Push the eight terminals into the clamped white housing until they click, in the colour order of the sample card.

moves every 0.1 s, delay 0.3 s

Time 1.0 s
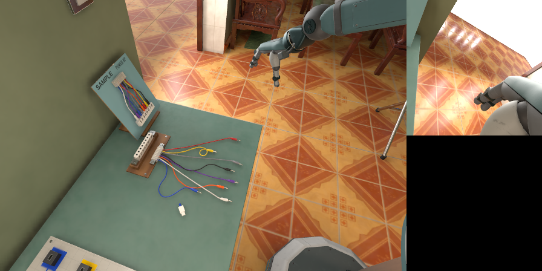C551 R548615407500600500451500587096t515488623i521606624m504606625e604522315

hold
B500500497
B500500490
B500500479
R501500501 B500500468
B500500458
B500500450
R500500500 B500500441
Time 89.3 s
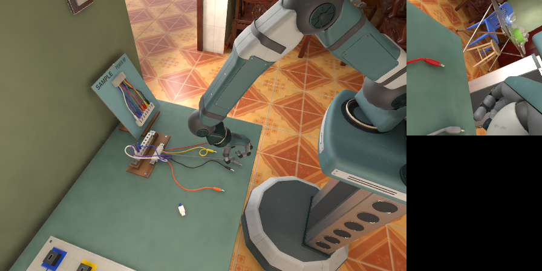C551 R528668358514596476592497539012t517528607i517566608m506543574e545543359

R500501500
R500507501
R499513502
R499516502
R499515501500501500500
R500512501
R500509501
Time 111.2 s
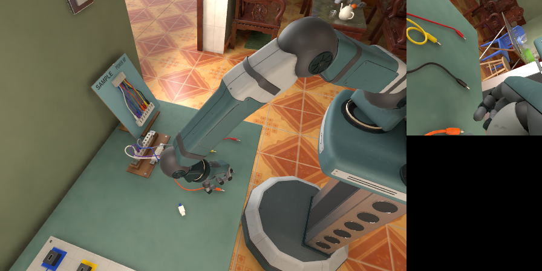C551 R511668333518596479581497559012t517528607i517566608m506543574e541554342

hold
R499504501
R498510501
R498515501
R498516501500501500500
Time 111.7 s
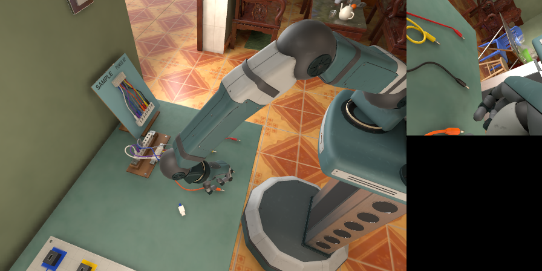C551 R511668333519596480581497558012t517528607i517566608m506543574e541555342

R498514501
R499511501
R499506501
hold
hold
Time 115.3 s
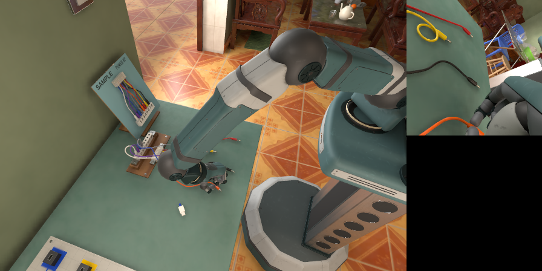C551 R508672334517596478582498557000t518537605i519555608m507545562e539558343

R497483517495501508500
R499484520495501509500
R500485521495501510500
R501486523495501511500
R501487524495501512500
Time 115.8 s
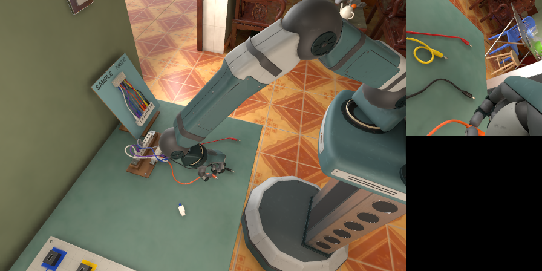C551 R506664339509596473583508556000t518536606i519554608m507545562e543548349

R502488526496501513500
R502488527496501514500
R502488527497500516500
R501489528497500517500
R500490528498499518500
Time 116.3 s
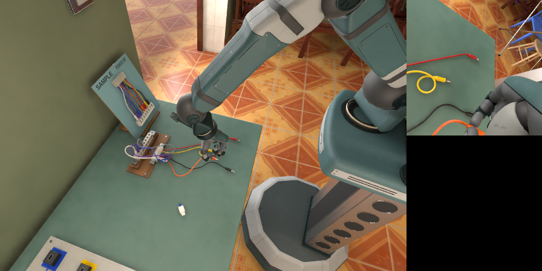C551 R505657351489593465580529553000t518536606i519554608m507545562e553534358

R498492528499499518500
R495492526500498519500t500505498i501494496
R492493524502497520500t500504499i501495497
R490494523503497520500t500505498i501494496
R489495524504497520500t500504499i501495497
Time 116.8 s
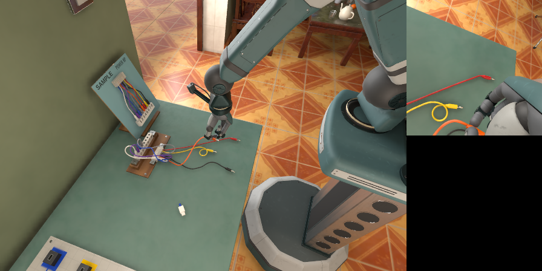C551 R505651366463584461567554551000t518536606i519554608m507545562e565523367

R488495524505496519500t500505498i501494496
R488495523506496519500t500506497i501493495
R487496522507496519500i502492495
R486497522508496519500t501508496i502491494
R485498520509495518500i502490494
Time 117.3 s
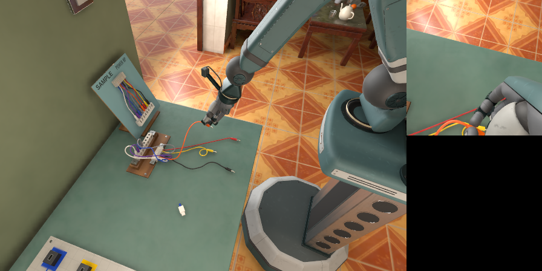C551 R499647379436567462539571559000t518536606i519554608m507545562e572519371

R485498519510496517500
R484499517510496517500
R483499515511496517500t501509495
R481500511511495517500
R480501507512495517500
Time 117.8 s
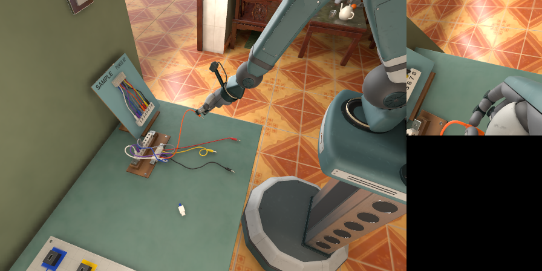C551 R491645390421550464511569572000t518536606i520554608m507545562e569521376

R480502504512494516500
R479502501512494516500
R477502497512494516500
R476502495512494516500
R474502492512494516500
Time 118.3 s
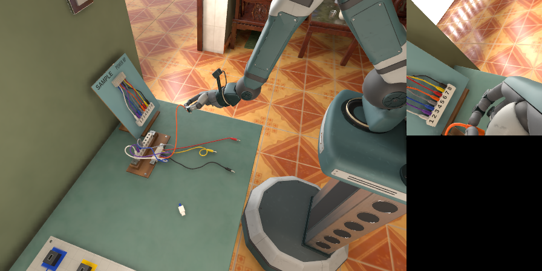C551 R481644395412533465486552584000t518537606i521554608m507545562e558530380

R472503490512494516500
R469504487511494515500
R467506483511494514500
R466509479509494513500
R466512477507494510500
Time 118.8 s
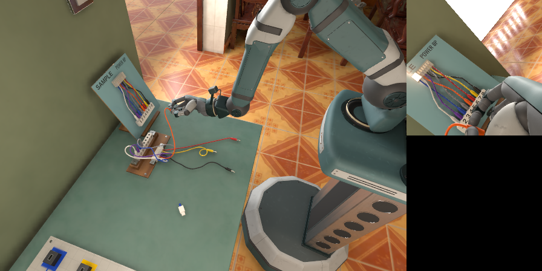C551 R469644392410518461467528590000t518537606i521554608m507545562e545546381

R471515477504495507500
R476515478503495505500
R481514481502496503500
R485512484501497501500t501507497i500492494
R489510488500498501500t502506498i500493495
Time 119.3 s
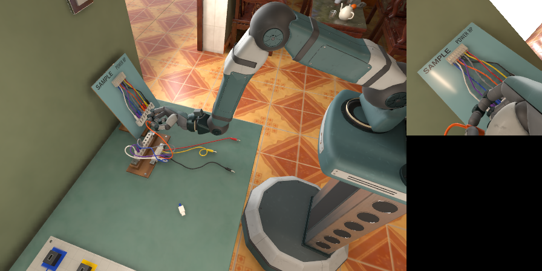C551 R450649381412505453453504588000t518537606i521554608m507545562e535564376

R492507491500498501500t501502499i500496496
R496504495
Ri500496497
R500500500t500505498
hold
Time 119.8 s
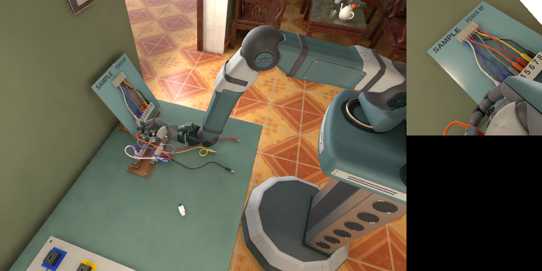C551 R443655374414503449449500586000t518536606i520554608m507545562e532573372

hold
hold
hold
R499503502495500500500
R499506502490500501500
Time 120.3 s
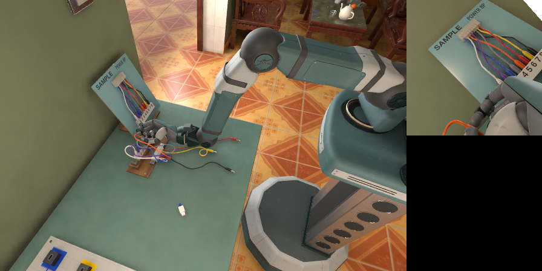C551 R442655373414503448448500586000t519536606i519554607m507545562e532574372

R499507502492500501500
R500505501
R502503501
R503502500
R503501500
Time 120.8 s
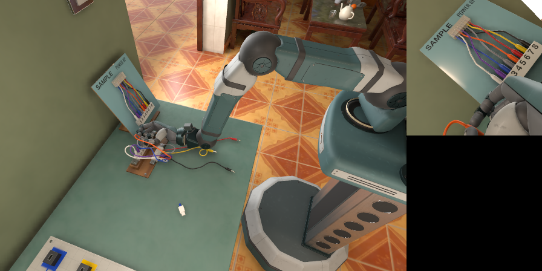C551 R442657373414498449448507585000t519536606i519554607m507545562e531576372

R504501499i501495498
R504501500t500506497i501494497
R504501500t500507496i501493496
R503502501505500499500t500508496i501492495
R502502502510500499500t500509495i502491494
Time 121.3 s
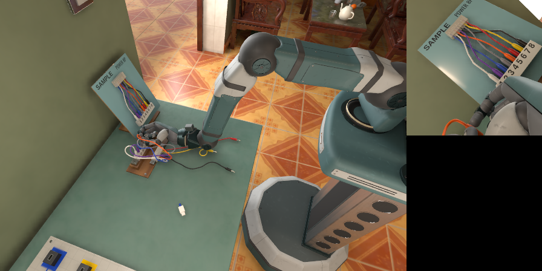C551 R443658373414497449449507585000t519536606i519554608m507545562e531576372

R501502502508500499500t500510495i502490494
hold
R500501501i502490494
Rt500511494
R500501500501500499500
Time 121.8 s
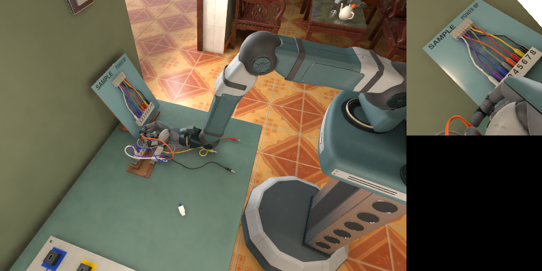C551 R445658374414503449449500586000t519536606i519554608m507545562e531576373

R500501500504500495500
R500502500508500490500
R500502500510499487500
R500502500510498486500
R501503500511498485500
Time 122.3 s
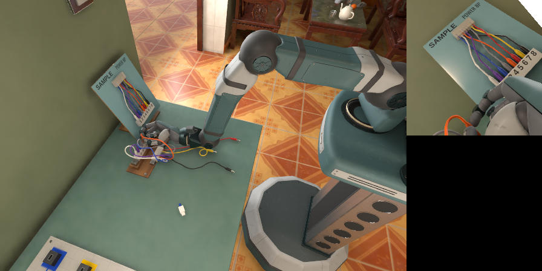C551 R444659374414507449449500586000t519536607i520554608m507545562e531575373

R501503500510497486500
R501503500506498491500
hold
hold
R500501500t499509495i500492495
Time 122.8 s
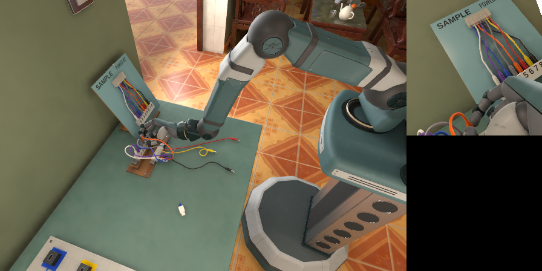C551 R445661374421535450446497584000t520536607i520554608m507545562e535564373

R500500500t500503499i500497499
R500500500t500499500i500501500
R500499500501500500500t500497500i501503500
R499497499504498498500t500494501i500505500
R499495498508497497500t500495501
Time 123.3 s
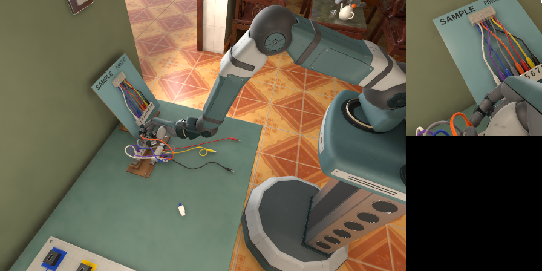C551 R445661374422539450445497584000t520536607i519554608m507545562e535562373

R499494498t500499500i500504500m500499503
R499496499502499499500t499502499i499503500m500498507
Rm500498507
Rt498501499i498501499m500499507
Rm500500505
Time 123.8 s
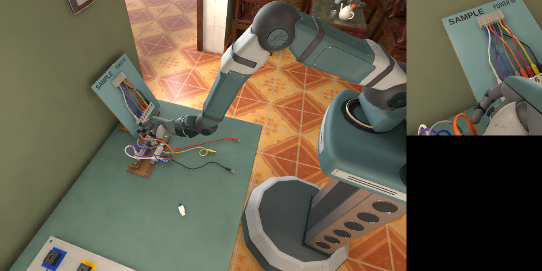C551 R445659373425545452443493582007t520531608i520559608m507545563e536560372

Ri499500500m500501504
Rt500505500i501495500
Ri501495500
R501500501i500495500
Rt500498500i500495500
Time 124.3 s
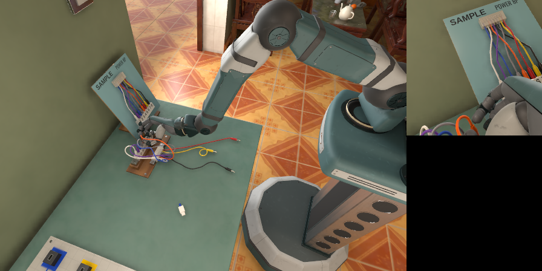C551 R444659373425545451443493582005t518533606i518561608m507543573e536559372

Rt500496500i501495500
Rt500498499i500500499
Rt501509495i502493495m500500499
Rt502520488i503484488m500500497
Rt503526483i504478483
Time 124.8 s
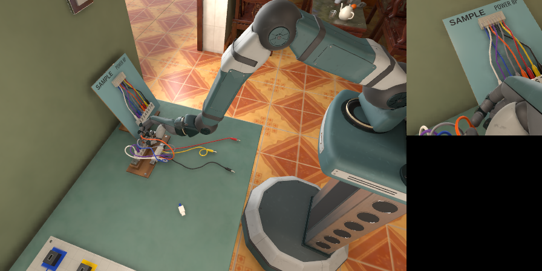C551 R445659373425545452443493582000t518534607i519554608m507544574e536559372

Ri504478482m500500497
Rt504526481i505477481m500500497
Rm500500497
Rt503528479i505477481m500500497
hold
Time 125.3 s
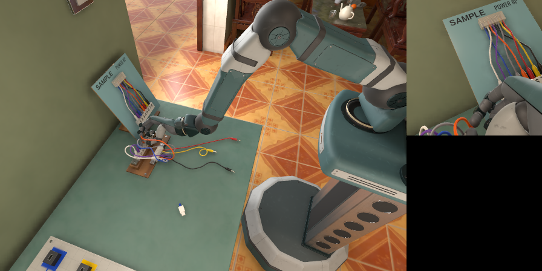C551 R445659373425545452443493582000t518535607i519553608m507544571e536559372

R500501499m500500497
hold
R501504500t503527479i505476480m500500497
R502507501
R502509502t503524482m500501498
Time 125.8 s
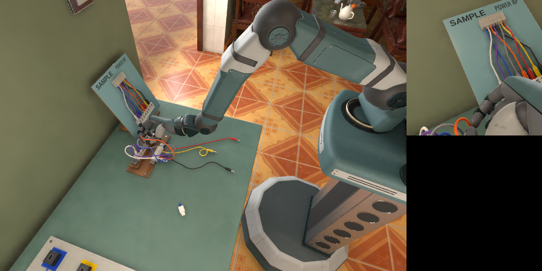C551 R444659373425545452443493582000t519537607i519553608m507544567e536559372

R502511501
R503512501
R503512501
R504512501
hold
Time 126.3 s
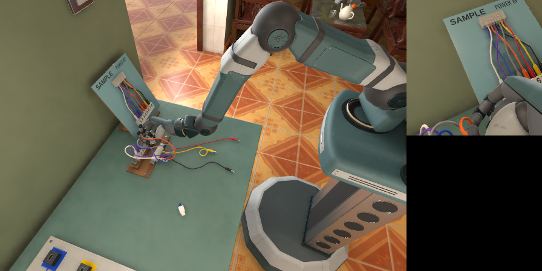C551 R444660373425545451443493582000t518539606i520552608m507545563e536561372

R504513501
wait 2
R503507501
R502502501
R501500501
R501498501
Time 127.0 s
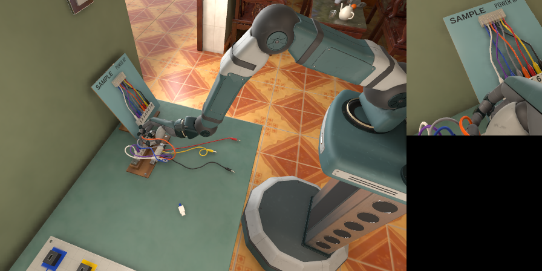C551 R444660373425544451443492582000t519539605i520552608m507545563e535561372

R501498501
hold
R501498500
hold
Ri505477481
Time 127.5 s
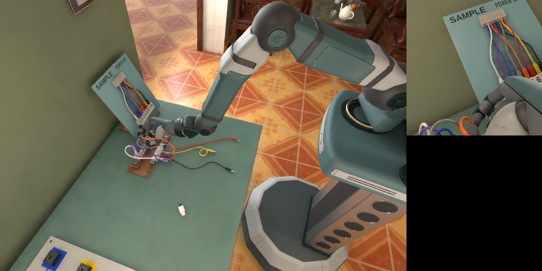C551 R444660373425545451443493582000t518539606i519552608m507545563e536560372

R501499501t502517488i503485487m500499502
R501500501t500503497i500501496m500499506
Rt499491501i498512500m499499510
Rt499488502i498514500m499499509
R502497502t499488502i498513501m500499504
R504494502t500495500i499505500m500500502
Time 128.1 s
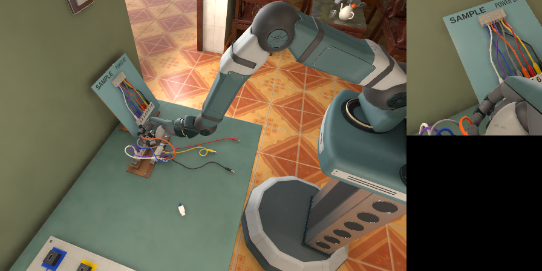C551 R444660373425545451443493582000t518539605i519553607m507544565e536560372

R509490505500501500500t500500499
R512487509500502500500i500498500
R514482511499502497500t500501500
R514477510497503495500
R514478506494503492500
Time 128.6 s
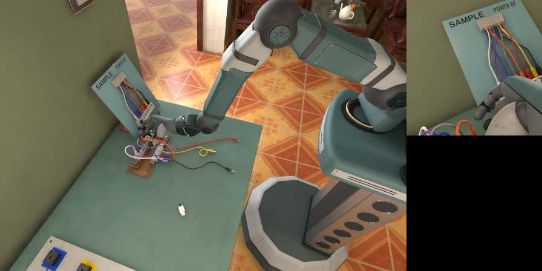C551 R446658374425545452443493582013t517527606i517567607m506543574e537558373

R514484501493503489500
R515490494491503486500
R518494488489503485500
R520496484488504485500
R521498482489504484500
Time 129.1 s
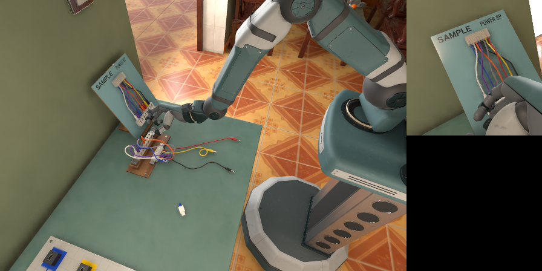C551 R454648378427550452447505585011t517528606i517566607m506543574e545544374

R522498480489504483500
R522498478489505483500
R522498477490505483500
R521499477490506483500
R521499477491506483500
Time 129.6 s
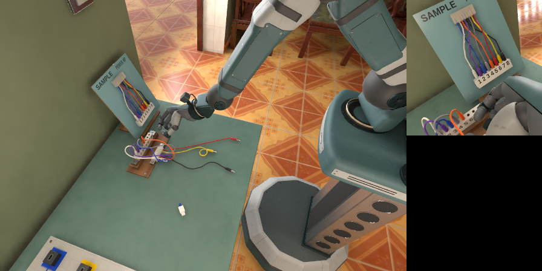C551 R464647369439557446459536584011t517528606i517566607m506543574e554532369

R522499477492506482500
R522498478494507482500
R521499478494507482500
R520500478496507482500
R520500479497508481500
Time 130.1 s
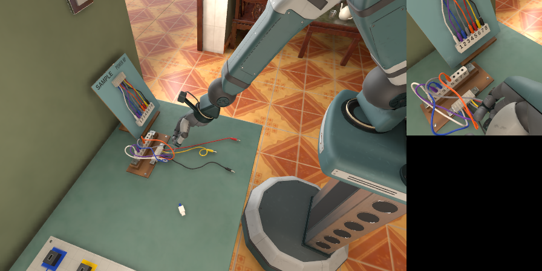C551 R475646359449563442480557579011t517528606i517566607m506543574e561526364

R521499479498508481500
R521500480499508481500
R520500479501508481500
R520501480502508481500
R520501480503508482500
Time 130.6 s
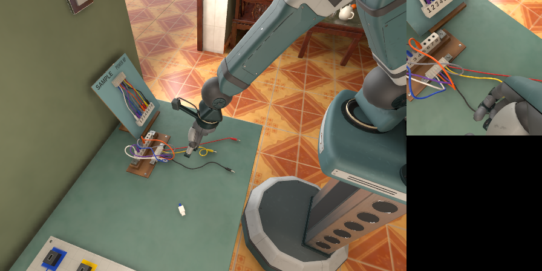C551 R487646347464573442514566574011t517528606i517566607m506543574e564524359

R520502480505507482500
R520502481506507482500
R519503482507507482500
R519503482509507483500
R519503482510506483500
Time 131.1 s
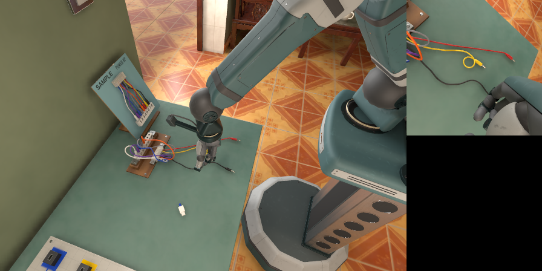C551 R498647336482584449545553572011t517528606i517566607m506543574e561526353

R519503483511506484500
R518503484512505485500
R516503485512504487500
R514503487511503488500
R511503490509502491500
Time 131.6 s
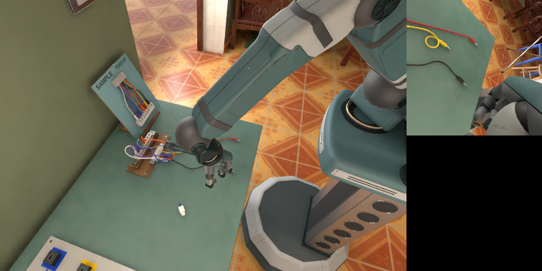C551 R509649327504593464566524571011t517528606i517566607m506543574e555534344

R508503492507502494500
R505501496504501496500
hold
R500500501500500500500
hold
